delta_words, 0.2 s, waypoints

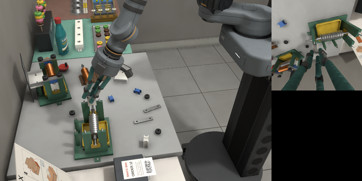R -175 674 778, -46 88 -9, 60 23 -77, 22. Base. Camera 821, 0 64 77, 100 0 0

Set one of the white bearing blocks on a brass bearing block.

R down 6 tipaway 0 close 2
